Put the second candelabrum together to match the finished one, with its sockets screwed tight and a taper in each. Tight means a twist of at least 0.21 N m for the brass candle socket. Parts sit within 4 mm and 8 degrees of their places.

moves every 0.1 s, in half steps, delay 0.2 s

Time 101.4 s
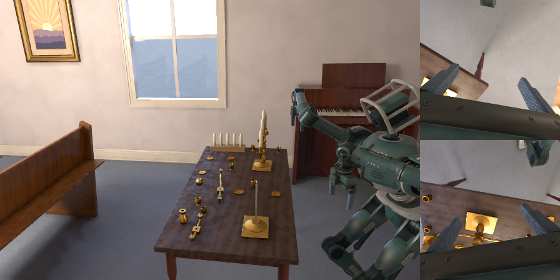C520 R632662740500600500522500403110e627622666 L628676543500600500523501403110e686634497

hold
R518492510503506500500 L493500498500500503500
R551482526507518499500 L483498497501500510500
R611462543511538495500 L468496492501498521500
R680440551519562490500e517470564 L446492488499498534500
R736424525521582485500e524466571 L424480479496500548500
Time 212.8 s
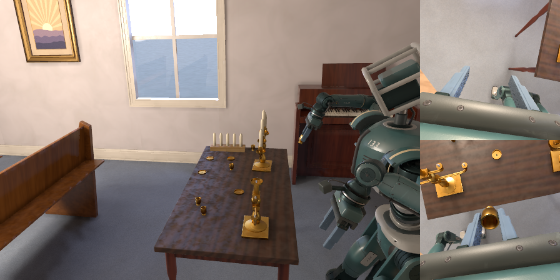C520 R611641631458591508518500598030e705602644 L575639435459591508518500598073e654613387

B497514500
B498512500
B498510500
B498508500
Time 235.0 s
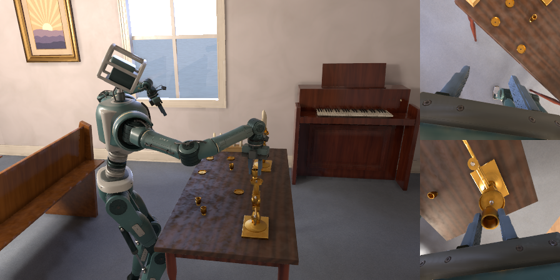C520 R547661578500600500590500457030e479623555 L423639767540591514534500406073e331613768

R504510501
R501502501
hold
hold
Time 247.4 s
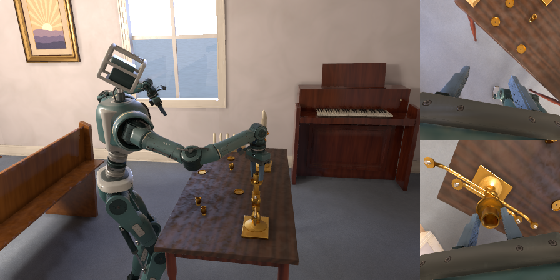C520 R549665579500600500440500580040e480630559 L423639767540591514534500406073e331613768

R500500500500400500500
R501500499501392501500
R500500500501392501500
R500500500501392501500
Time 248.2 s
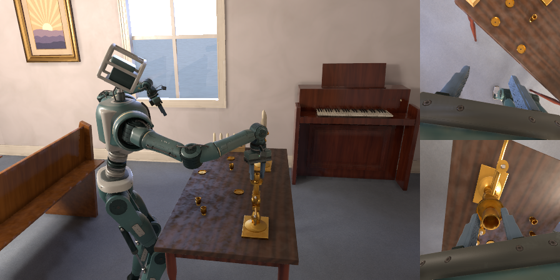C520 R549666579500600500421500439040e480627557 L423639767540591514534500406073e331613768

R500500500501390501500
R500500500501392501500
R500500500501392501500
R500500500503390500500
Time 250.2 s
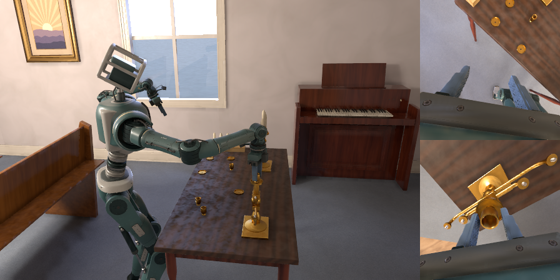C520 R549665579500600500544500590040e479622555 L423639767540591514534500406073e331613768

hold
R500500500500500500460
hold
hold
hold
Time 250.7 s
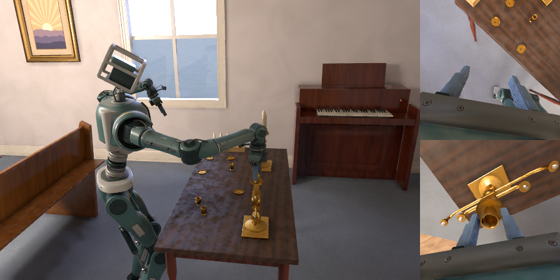C520 R549665579500600500543500590033e479622555 L423639767540591514534500406073e331613768

hold
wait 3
R500500500500514500500
R500500500500540500500
R500500500500568500500
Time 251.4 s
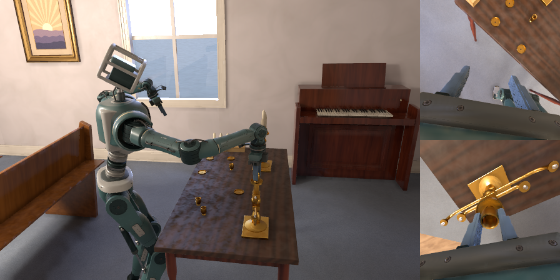C520 R549665579500600500544500590030e479622555 L423639767540591514534500406073e331613768

R500500500499592499500
R500500500499606499500
R501500501499608499500
R501500501497608500500
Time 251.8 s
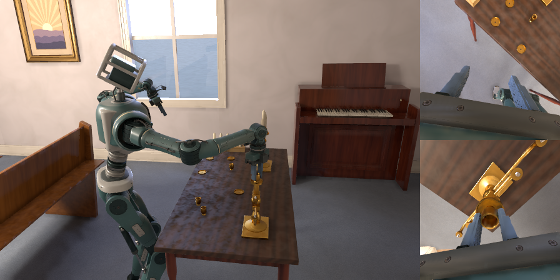C520 R549665579500600500591500543030e479623555 L423639767540591514534500406073e331613768

R501500501497610500500
R501500501499610499500
R501500501499608499500
R504500501499608499500e501514507
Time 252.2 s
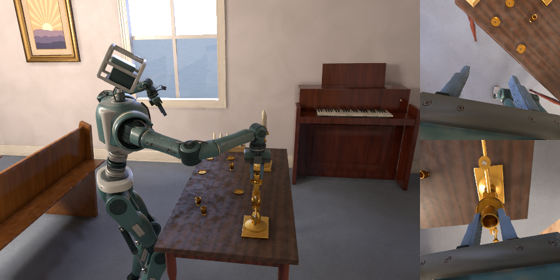C520 R549666579500600500592500462030e479624556 L423639767540591514534500406073e331613768

R504500501499610499500
R504500501499610499500
R504500501497610497500
R506500500497610497500
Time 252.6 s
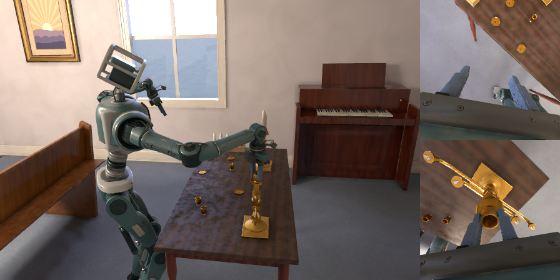C520 R548666579499600501544501410030e479626556 L423639767540591514534500406073e331613768

R506500500496608499500
R504500499496610499500
R504500499496610499500
R504500499496610499500
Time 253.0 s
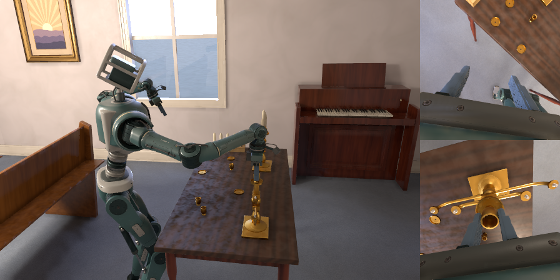C520 R548666579499600501464501407030e479627557 L423639767540591514534500406073e331613768

R504500499496610499500
R503500497496610499500
R503500497497610500500
R503500497497608500500
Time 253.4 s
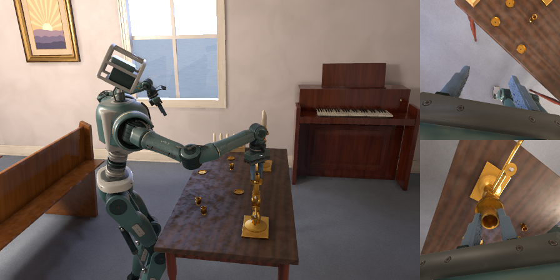C520 R549666580500600501403500475030e479629557 L423639767540591514534500406073e331613768

R503500497497608500500
R503500497497598500500
R501500499497576500500
R500500497497560500500
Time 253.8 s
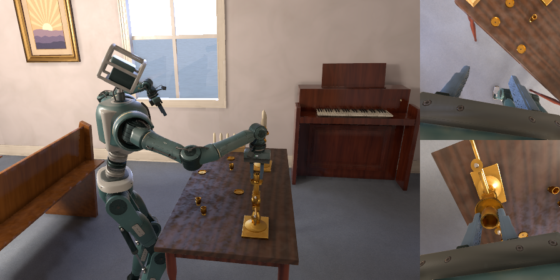C520 R549666579500600501414500551030e480630558 L423639767540591514534500406073e331613768

R500500497497556500500
R500500497497542500500
R500500497499520501500
hold
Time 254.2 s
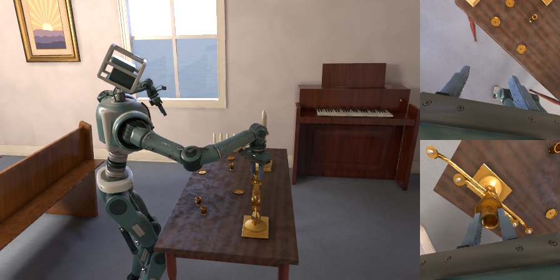C520 R549666579500600500441500581030e480631559 L423639767540591514534500406073e331613768

hold
R501500499500500500510
hold
hold
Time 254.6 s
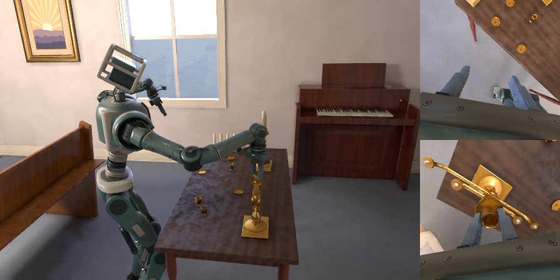C520 R549666579500600500443500582031e480631559 L423639767540591514534500406073e331613768

R499500501
R499500501499494501500
R500500500499472501500
R500500500500446500500
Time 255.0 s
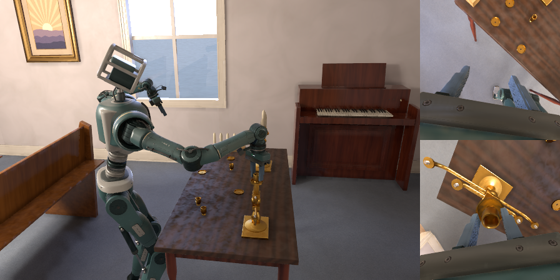C520 R549666579500600500443500582040e480631559 L423639767540591514534500406073e331613768

R500500500500418500500
R500500500501400501500
R500500500501394501500
R500500500503390500500
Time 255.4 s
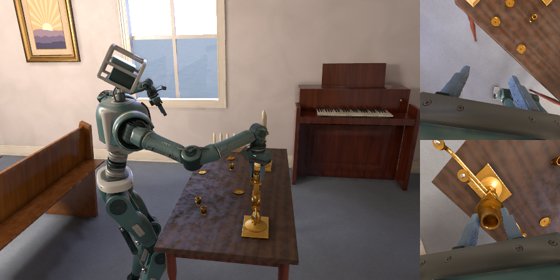C520 R549666579500600500407500537040e480629559 L423639767540591514534500406073e331613768

R500500500500390500500
R500498500500392500500
R500498500501392501500
R500500500501390501500
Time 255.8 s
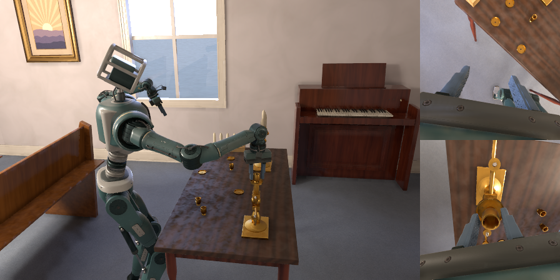C520 R549666579500600499406500465040e480628557 L423639767540591514534500406073e331613768

R500502500501390501500
R500500500501392501500
R500498500501392501500
R500500500500390500500
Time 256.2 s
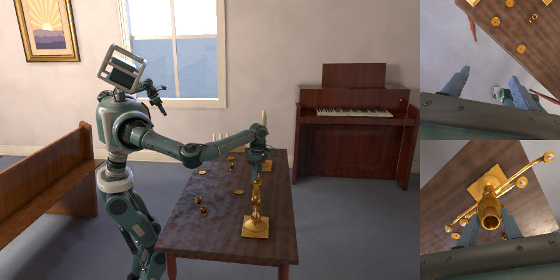C520 R549666579500600500462500407040e480626557 L423639767540591514534500406073e331613768

R500500500501390499500
R500500500501392501500
R500500500501392501500
R500500500501390501500
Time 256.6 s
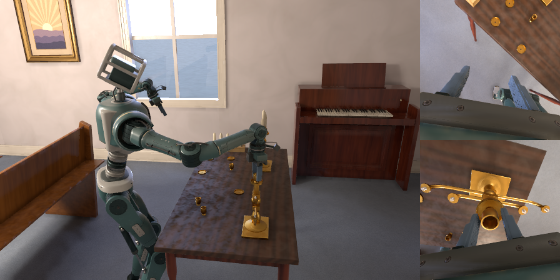C520 R549666579500600500543500410040e479625556 L423639767540591514534500406073e331613768

R500500500501390501500
R500500500501392501500
R500500500501392501500
R501500499500390500500
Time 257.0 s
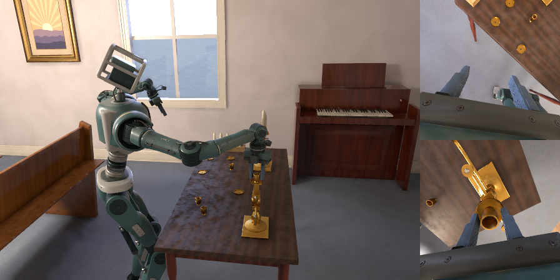C520 R549666579500600500596500471040e479624556 L423639767540591514534500406073e331613768

R500500497500390500500
R500500500501396501500
R500500500501414501500
R499500501501434501500
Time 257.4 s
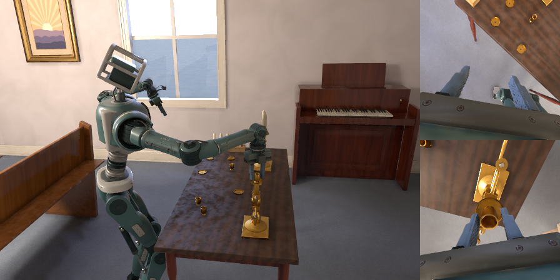C520 R549666579500600500581500559040e479623555 L423639767540591514534500406073e331613768

R500500500500444500500
R500500500500448500500
R500500500500468500500
hold
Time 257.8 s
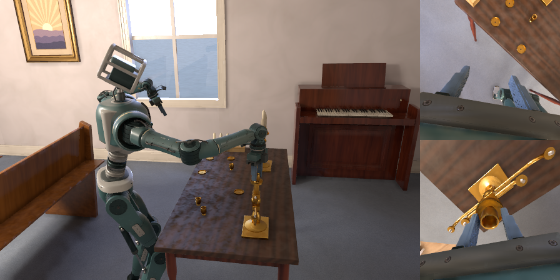C520 R549666579500600500551500586040e479622555 L423639767540591514534500406073e331613768

hold
R500500500500500500461
hold
hold
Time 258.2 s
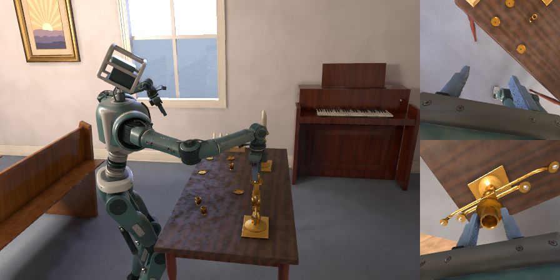C520 R549666579500600500542500591034e479622555 L423639767540591514534500406073e331613768

hold
hold
hold
R500500500500506500500
R500500500500528500500
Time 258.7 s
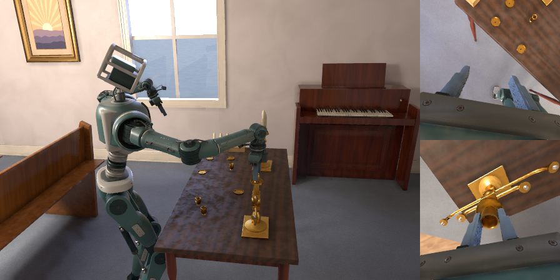C520 R549666579500600500542500591030e479622555 L423639767540591514534500406073e331613768

R500500500500554500500
R500500500500580500500
R500500500499600499500
R501500501499608499500
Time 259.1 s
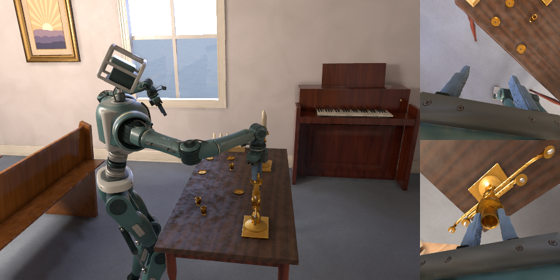C520 R549666579500600500573500568030e479622555 L423639767540591514534500406073e331613768

R501500501497608500500
R501500501497608500500
R501500501499610499500
R501500501499610499500
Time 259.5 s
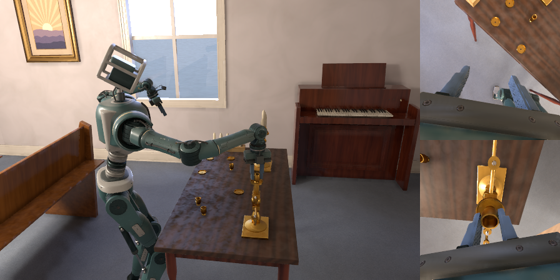C520 R549666579500600500600500493030e479623556 L423639767540591514534500406073e331613768

R501500501499610499500
R503500500499610499500
R503500500499608499500
R503500500499610499500
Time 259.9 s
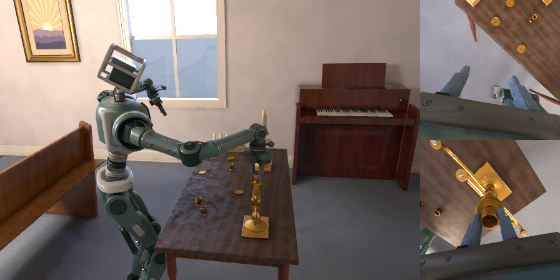C520 R549666579500600501562501421030e479624556 L423639767540591514534500406073e331613768

R503500500496610499500
R503500500496610499500e503514509
R503500500496610499500
R503500500496610499500
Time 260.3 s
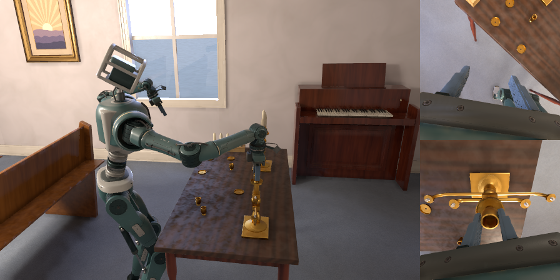C520 R548666579500600501484501401030e479626557 L423639767540591514534500406073e331613768

R504500499496608499500
R504500499496602499500
R504500499497592500500
R503500497497568500500
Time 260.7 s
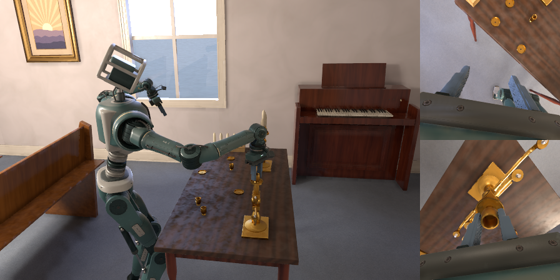C520 R549666579500600501413500451030e479628557 L423639767540591514534500406073e331613768

R503500497497544500500
R501500499497534500500
R501500499497532500500
R501500499497532500500
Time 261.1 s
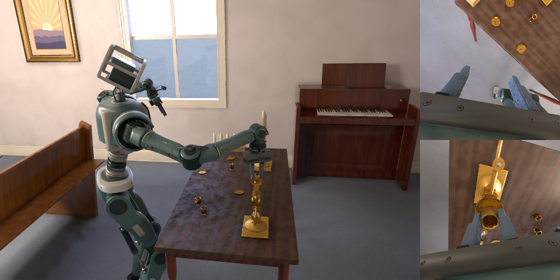C520 R549666579500600501401500483030e479629558 L423639767540591514534500406073e331613768

R501500499497532500500
R501500499497524500500
R501500499497516500500
R501500499497512500500
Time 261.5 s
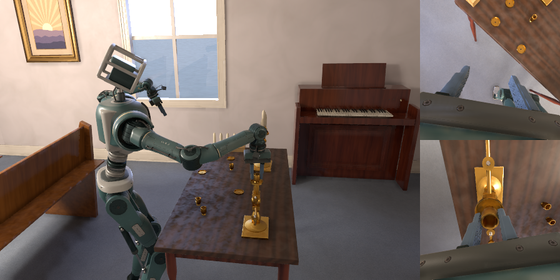C520 R549666579500600501400500503030e479629558 L423639767540591514534500406073e331613768

R501500499499512501500
R501500499499512501500
R501500499499510501500
R501500499499510501500
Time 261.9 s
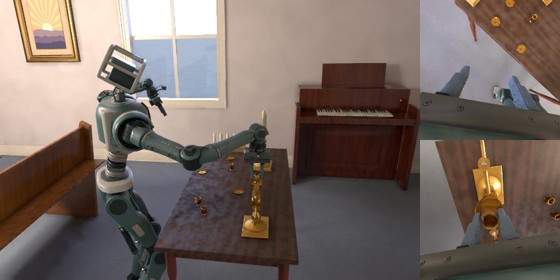C520 R549666579500600501401500510030e479629558 L423639767540591514534500406073e331613768

R501500499499512501500
R501500499499512501500
R501500499499512501500
R501500499499512501500
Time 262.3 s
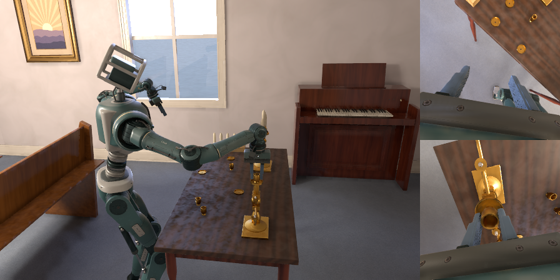C520 R549666579500600501402500518030e479630558 L423639767540591514534500406073e331613768

R501500499499512501500
R501500499499512501500
R501500499499512501500
R500500500500498500500
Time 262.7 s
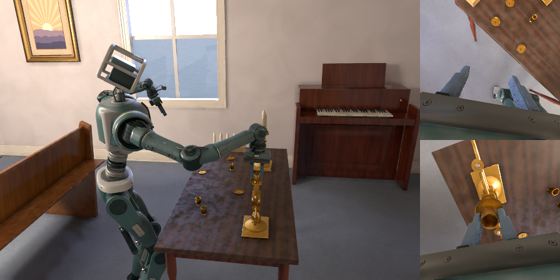C520 R549666579500600500404500527030e479630558 L423639767540591514534500406073e331613768

hold
hold
hold
hold
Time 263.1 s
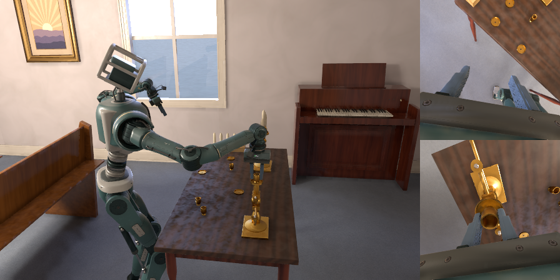C520 R549666579500600500403500526030e479630558 L423639767540591514534500406073e331613768

R500500500500510500500
R500500500500522500500
R500500500500520500500
hold
hold
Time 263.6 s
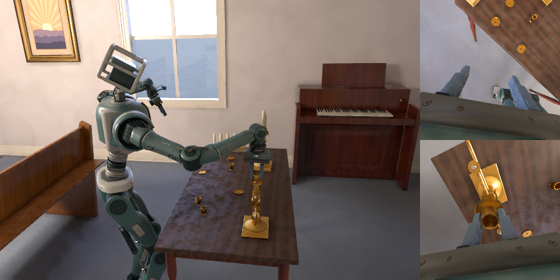C520 R549666579500600500406500535030e479630558 L423639767540591514534500406073e331613768

R500500500500504500540 L507512502
R500500500500504500540 L514530503
R500500500500502500540 L525552506
R501500501500500500535 L535572508
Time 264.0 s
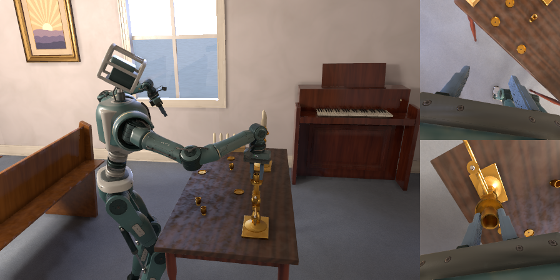C520 R549666579500600500407500536039e479630558 L425642767540591514534500406073e331613769

R505494511 L542586509
R508490526 L544592511
R505494548497488500500 L544588511
R500504569494476503500 L539580509
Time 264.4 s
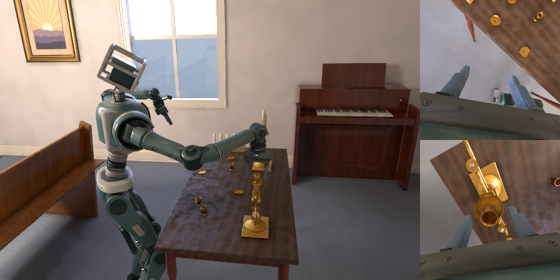C520 R550665582500600501407500536074e481629560 L433660769539591514533500406073e338611773

R497510581494468503500 L530560508
R494514581493466501500 L518538505
R492518580492466500500 L508516503
R492522580493464501500 L501504501
